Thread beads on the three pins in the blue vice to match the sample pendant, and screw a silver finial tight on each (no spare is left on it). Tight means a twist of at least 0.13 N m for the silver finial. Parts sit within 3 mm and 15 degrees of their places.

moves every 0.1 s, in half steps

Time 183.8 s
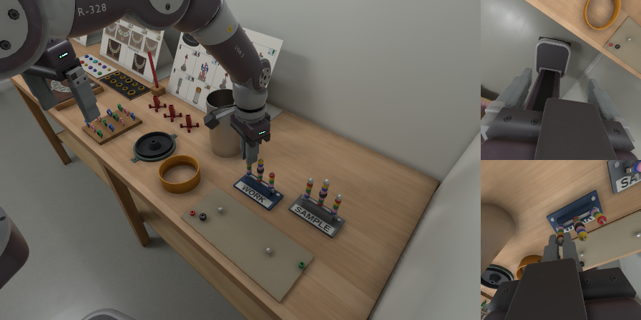C545 R504626377500600500543500410011e472520338 L420579360500600500593500464094e376473335

R497498500501608499500
R497498500501610499500
R499498499501610499500
R499498499501608499500
R499498499501608499500
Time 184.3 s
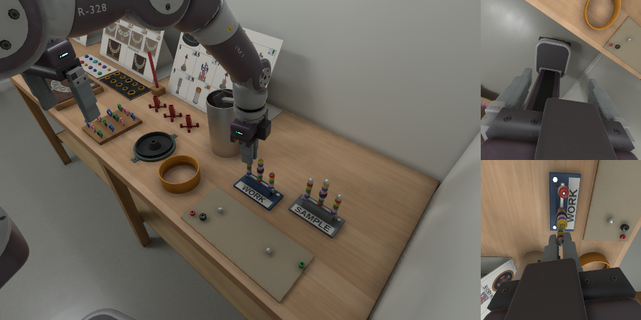C545 R504626377500600500444500417011e472521338 L420579360501600500593500464094e376473335

R499498499501608499500
R499498499501604499500
R497498500501578499500
R497498500500552500500
R499498499500500500500
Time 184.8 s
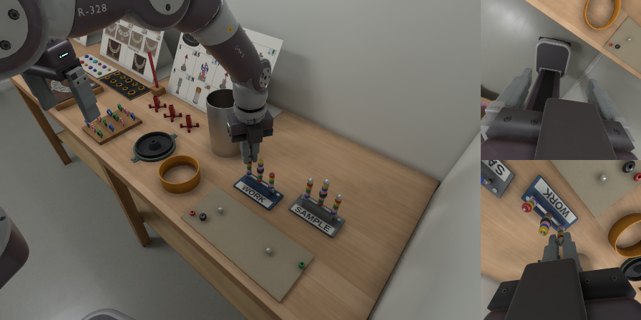C545 R504626377500600500404500472011e472521338 L420579360500600500593500464094e376473335

hold
hold
hold
hold
R499498499500500500510
R499498499500500500507
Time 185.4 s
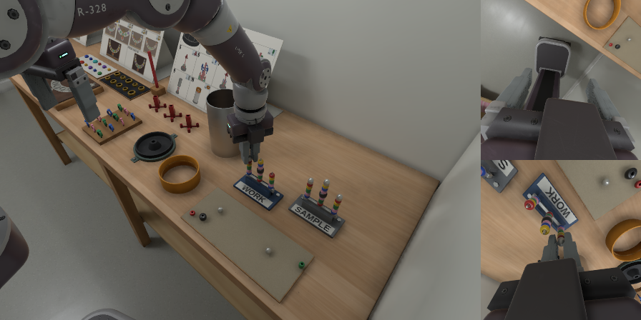C545 R504626377500600500406500465021e472521338 L420579360501600500593500464094e376473335

hold
hold
R496496499
R496490499500492500500
R496480499500482500500
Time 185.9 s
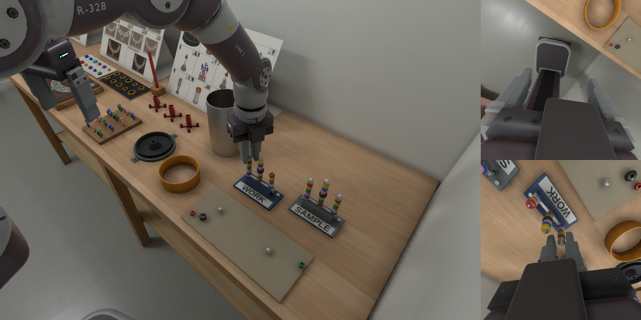C545 R504625377500600500408500461018e472520337 L420579360500600500593500464094e376473335

R497470486500462500500
R495462468500438500500
R501468443500420500500
R509484418500406500500
R514500406500400500500
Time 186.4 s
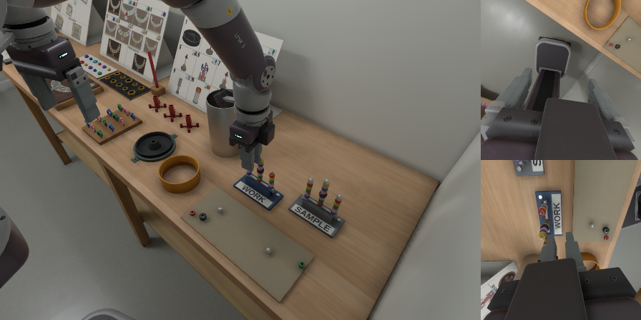C545 R505619363500600501455501411018e473510331 L420579360501600500593500464094e376473335

R518510405497398500500
R521518407497398500500
R521526410499400501500
R520534412497398500500
R520540414499398499500
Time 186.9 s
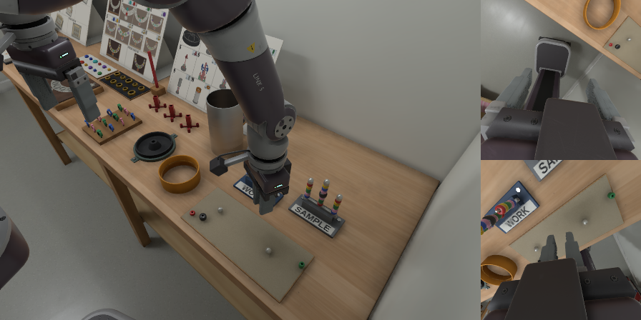C545 R512626338500600500549500413018e481509318 L420579360501600500593500464094e376473335

R515548426500408500500
R512554440499420499500
R509550459499446499500
R501540479499478499500
R500526492
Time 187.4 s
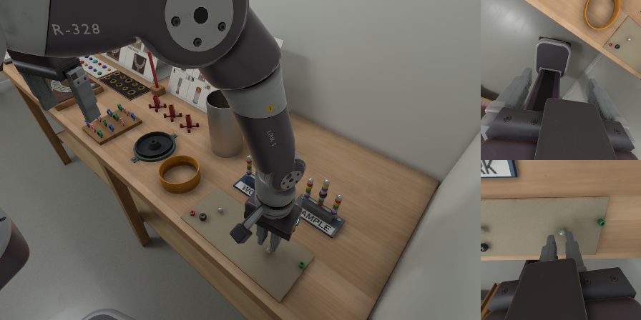C545 R514640327499600500585500448018e488518312 L421579360501600500593500464094e376473336

R497510497
hold
hold
R499500499
R500510497
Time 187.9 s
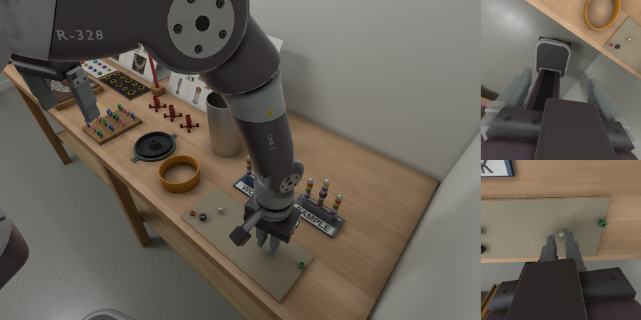C545 R515641327500600500585500447018e488520312 L420579360501600500593500464094e376473335

R500520497
R500524497
R499522499
R499516499
R497510500
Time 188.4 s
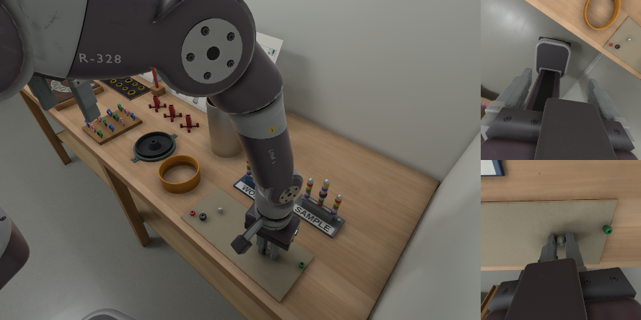C545 R515647326500600500585500447018e489525313 L421579360501600500593500464094e376473335

hold
hold
R497498497501500499491
hold
hold
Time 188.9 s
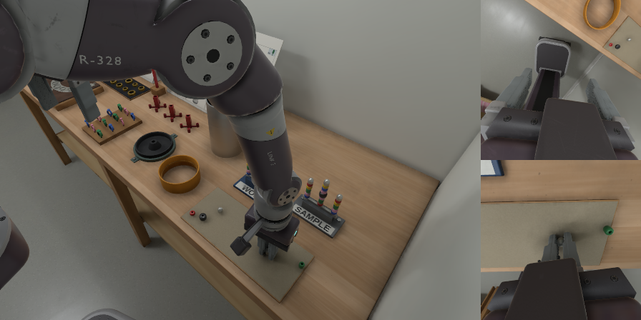C545 R515647326500600500585500447012e489526313 L420579360500600500593500464094e376473335

hold
R497480500
R497460503500498500500
R495436517500488500500
R491420536500478500500
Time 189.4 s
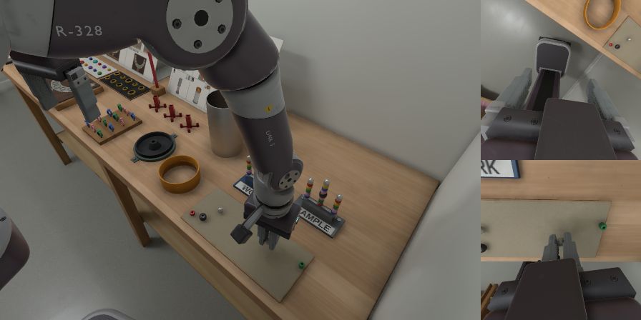C545 R514637329501600500588499453012e487519313 L421579360500600500593500464094e376473336

R488420560499472501500
R487432578499468501500
R492444591500466500500
R499456595500468500500
R510468597501470501500
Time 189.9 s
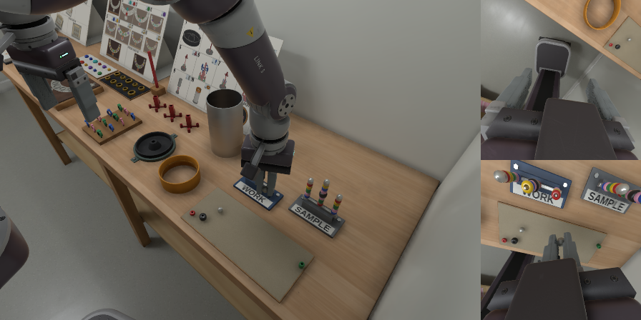C545 R513621352501600500598499481012e479509323 L420579360500600500593500464094e376473336

R517480593501472501500
R519490567500484500500
R517498540
R510500518
hold
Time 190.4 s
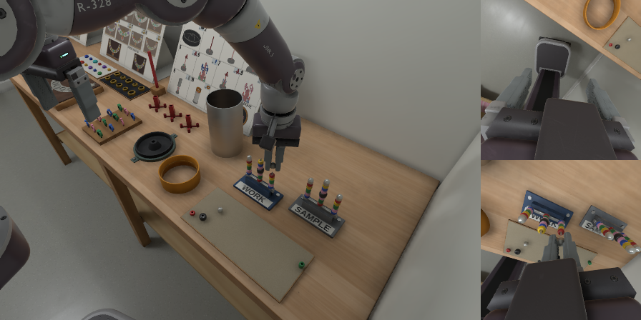C545 R517620366500600499600500490012e479516330 L421579360500600500593500464094e376473335

R499496499
hold
R497500500
R497506500
R499514501
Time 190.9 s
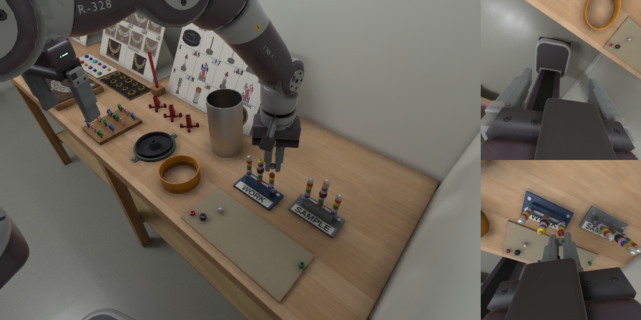C545 R517621366500600500600500490012e479517330 L420579360500600500593500464094e376473335

R499516501
R497514500
R497510497
R499508499
R499506499
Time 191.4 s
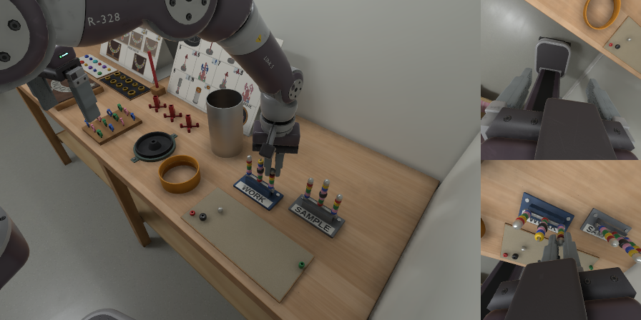C545 R517625366500600500600500490012e480520331 L420579360501600500593500464094e376473335

R497502500501506499500
R497500500501544499500
R497500500500584500500
R497500500501602501500
R497500500503606500500
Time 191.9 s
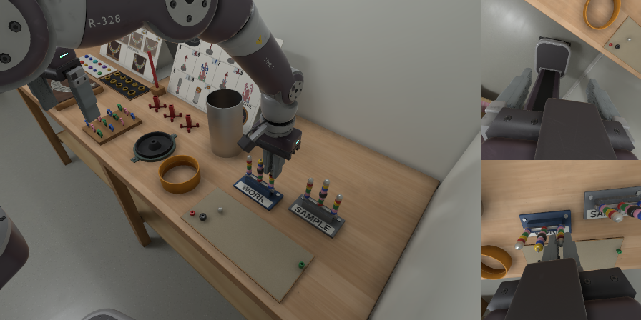C545 R518625366500600500575500434012e480521330 L421579360500600500593500464094e376473335

R497500497500606500500
R496500499500606500500
R496500499500606500500
R496500499501606499500
R496500499501606499500
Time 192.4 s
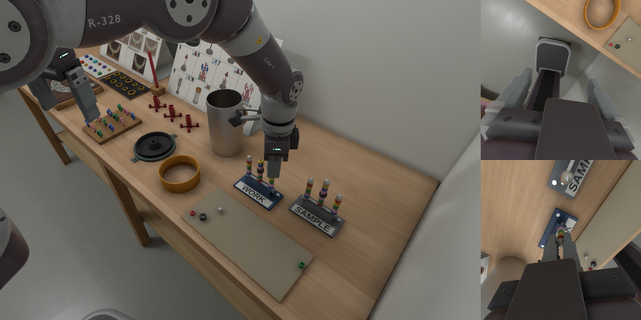C545 R518626366501600500484500401012e480521330 L420579359500600500593500464094e376473335

R496500499501606501500
R496500499501606501500
R496500499501606499500
R496500499501608499500
R497500500500604500500
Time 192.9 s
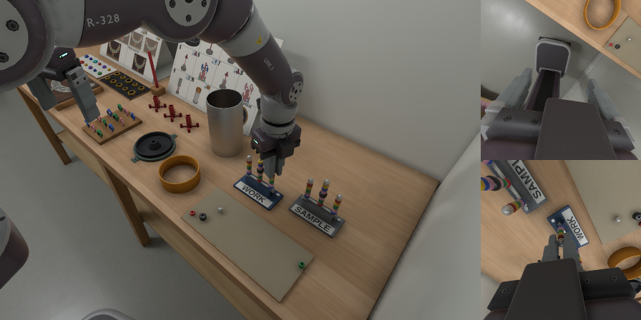C545 R518626365500600500408500462012e480521330 L420579360501600500593500464094e376473335

R497500500500604500500
R497500500501606499500
R497500500501606499500
R499500501501598499500
R499500501501560499500
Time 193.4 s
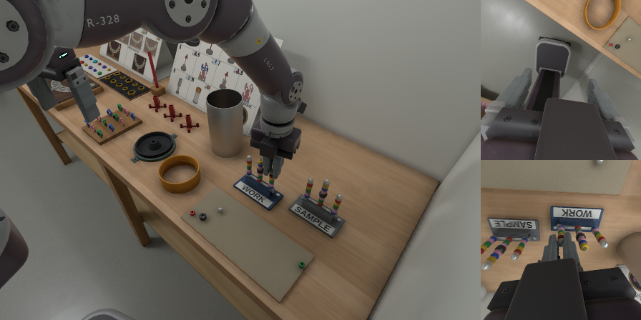C545 R517626365500600500414500551012e480521330 L420579360501600500593500464094e376473335

R499500501501522499500
hold
hold
R497498500500500500500
hold
hold
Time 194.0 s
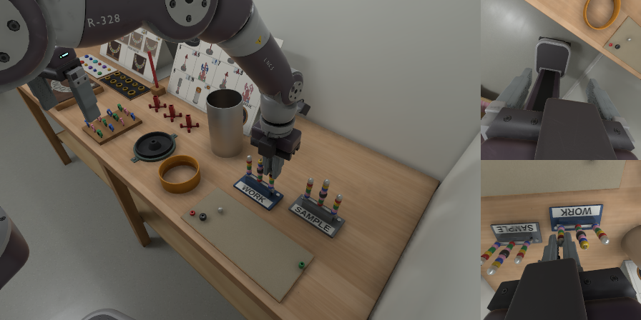C545 R517626365500600500417500556012e480521330 L421579360500600500593500464094e376473335

hold
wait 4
R497498500500492500507
R497498500500454500500
R499498501500412500500
R499498499500394500500
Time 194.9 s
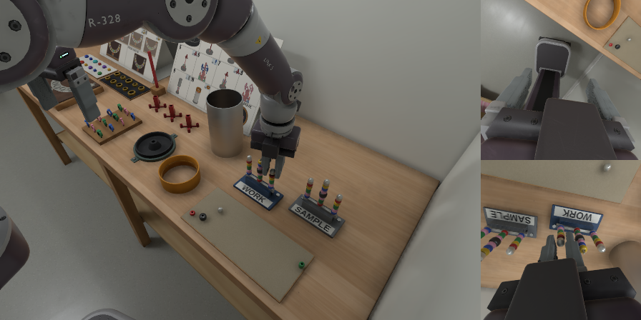C545 R517626366500600500403500524019e480521331 L420579360500600500593500464094e376473335

R499498499500390500500
R499498499500392500500
R499498499500392500500
R496496499499390501500
R496496499499390501500
